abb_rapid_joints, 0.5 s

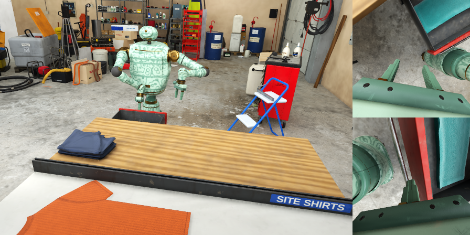R joints 79 -1 -142 117 58 -84 79, 250 -53 773, 30 0 -95, 95 -1 30, 0. L joints 17 69 -19 128 103 -106 31, 361 331 964, 12 -11 -99, -71 -70 -1, 60. Torso joints 375. Base. Camera 2447 598 1697, -91 -12 -40, -15 99 3
T_ROB_R: MoveAbsJ [79.4,-0.9,-141.7,116.6,57.8,-83.6,79.1], vmax, fine, tool0;
T_ROB_R: g_MoveTo 0.0;
T_ROB_L: MoveAbsJ [17.1,69.0,-19.4,128.3,103.4,-106.3,31.2], vmax, fine, tool0;
T_ROB_L: g_MoveTo 60.1;
Set_torso [374.6];
Set_base [0.0,0.0,0.0];

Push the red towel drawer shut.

T_ROB_R: MoveAbsJ [77.1,1.7,-139.8,115.1,56.3,-86.9,77.1], vmax, fine, tool0;
T_ROB_R: g_MoveTo 0.1;
T_ROB_L: MoveAbsJ [16.7,69.1,-19.2,128.3,103.2,-105.8,31.1], vmax, fine, tool0;
